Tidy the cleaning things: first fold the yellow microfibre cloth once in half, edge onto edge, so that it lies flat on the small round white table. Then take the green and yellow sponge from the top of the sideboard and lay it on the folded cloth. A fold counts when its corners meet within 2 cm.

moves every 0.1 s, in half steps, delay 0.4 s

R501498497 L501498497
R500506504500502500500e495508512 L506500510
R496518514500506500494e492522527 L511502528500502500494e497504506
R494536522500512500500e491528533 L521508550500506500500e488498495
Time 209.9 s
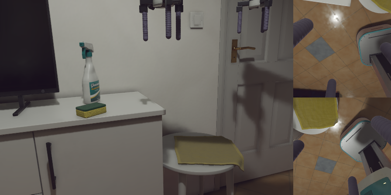C512 R617481497500600500580500560116e714423486 L510489434500600500580500560116e601412398

R495550524500516500483 L527512570500508500489e483498494
R495562519500522500500 L530512579499508503500e482504505
R495570516501526502488 L534516586499510503488e478508510
R498576513501530502500 L534522591501512502500e470510512
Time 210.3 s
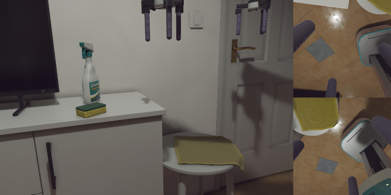C512 R616484500500600500582500558111e714425489 L512490439500600500580500559110e601412398

R499576510500534500489 L534526591501514502489e467514518
R497574506500534500500 L532532585501514502500e468518525
R497572504501534502491 L529536580501514502491e464520527
R500568504501534502500 L527540574501514502500e473526533
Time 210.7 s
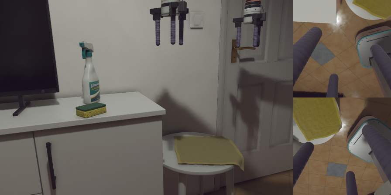C512 R615499504500600500591500542087e713430494 L519494458499600499585502553087e597412398

R499566503500534500494 L527544570502514503494e472530536
R498564501500536500500 L524550564502514503500e471532534
R498564501502536499500 L519554558501514502500
R501562502501534502500 L518558552501514502500e477536540
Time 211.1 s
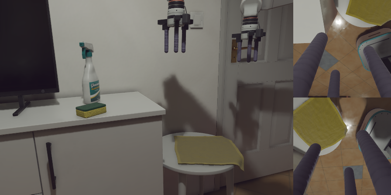C512 R614516506500600500599500516066e711435499 L525501477497600499590503544066e591416403

R500562500501534502500 L517562550501514502500e472536536
R500562500500534500500 L514564545501514502500e477540538
R498562501500534500500 L511568540502514503500e486544540
R500562500501536502500 L511572535500514504500e485546538
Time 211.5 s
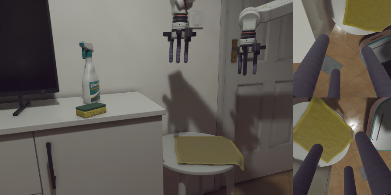C512 R614531507500600500599500489060e709440503 L530513491495600499594505534060e586422411

R500562500501536502500 L510574531499514503500e473546533
R499564498500534500500 L507578528501514502500e472548532
R499566498500534500500 L503582526502514503500
R499568498503536501500 L503586521502514503500
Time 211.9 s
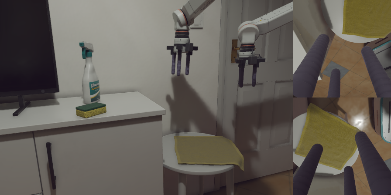C512 R614546508500600500593500463060e706445506 L533528502493600499597507523060e582430419

R500570500503536501500 L504588519501514502500
R499572498500534500500 L502592515501514502500
R499576498500532500500 L498598513502514503500e477566529
R500578500501530502500 L497600511502514503500e471570525
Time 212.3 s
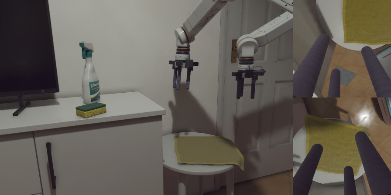C512 R614561508500600500580500439060e702450510 L534547508491600499599509513060e578440426

R500576500501530502500 L495598507501512502500
R499574498501526502500 L496598505501510502500
R501576497500522500500 L495600503501508502500
R501574497500514500500 L494596501501506502500
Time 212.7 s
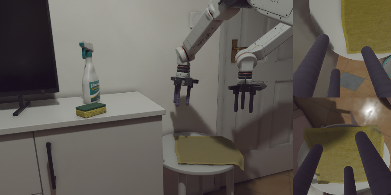C512 R614576508501600500564500423060e696458513 L535566512490599500599510503060e574452433

R499570498 L494592501
R499560498 L495578498
R502546499 L496560497
R501526497 L499534498
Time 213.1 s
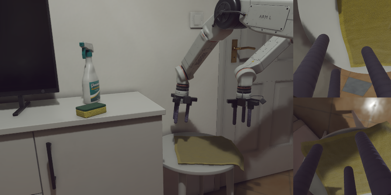C512 R614596508500600500545499411060e690468516 L533591514489599500599511494060e570468438

R501508497 L501512497
hold
hold
hold
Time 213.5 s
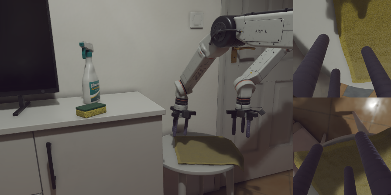C512 R614608509500600500545499411060e685477518 L532608514489599500599511494060e569483440

R499498498
hold
R498496497 L500496496
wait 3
R496514500 L495512498
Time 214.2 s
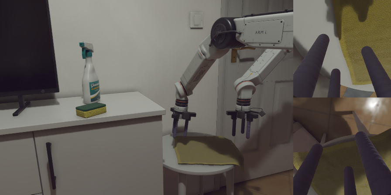C512 R614609508500600500545500411060e685477518 L532608514488599501599512494060e569484440

R491530500 L488528500
R488544500500502500500 L484544500
R488550500 L481550499
R490550499 L485550497
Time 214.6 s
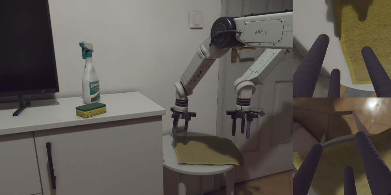C512 R613609508500600500545500411060e685477518 L532608514488599501599512494060e569484440

R495542498 L488542500
R497530499 L493530499
R500520500 L496520497
R502510499 L501508497
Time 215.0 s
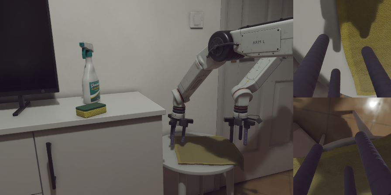C512 R611619509500600500544499410060e680484518 L528619514489599500599511494060e567495440

R501502497503500501497
hold
hold
R502504499499500498500
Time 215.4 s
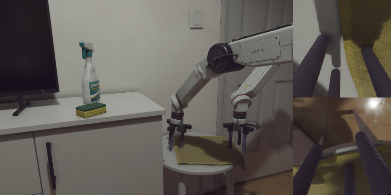C512 R610625509500600500544500410060e677490518 L527625515488599501599512494060e566505439

hold
hold
hold
hold
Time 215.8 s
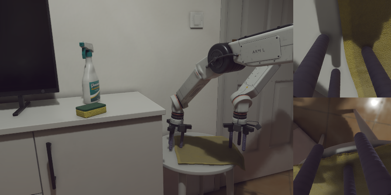C512 R610625509499600501544501410057e677490518 L527625514488599501599512494060e566505439

R503502498 L501504497
L501506497
hold
R502504499500500500490 L502506495500500500486
R499504498 L503506496
R497502499501500497490 L507506496499500503472
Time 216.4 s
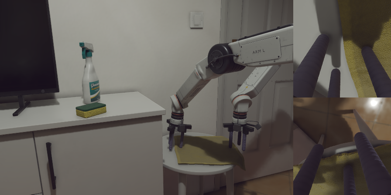C512 R610625509499600500544500410057e677490518 L527625515488599501599512494060e566505439

R497504499501500497490 L509506495
R495504498499500498490 L508506493500500500480
R496504497499500498490 L509506495
R495506498502500499490 L508506493500500500483
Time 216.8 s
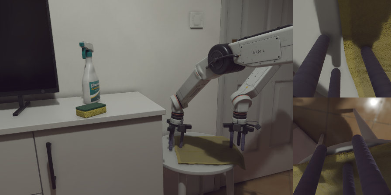C512 R610625509499600500544501410047e677490518 L527625515489599501599511494049e566506439

R497506499502500499490 L510506494
R496506500499500498490 L509506495
R499506498499500498492
R499506498502500499492
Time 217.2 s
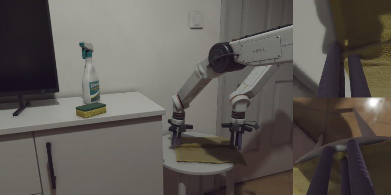C512 R608625509499600500544500410027e676491517 L528625515488599501599512494017e567505440

R503506498502500499495 L506506494
R503506498499500498495
R503506498499500498495
L504506495
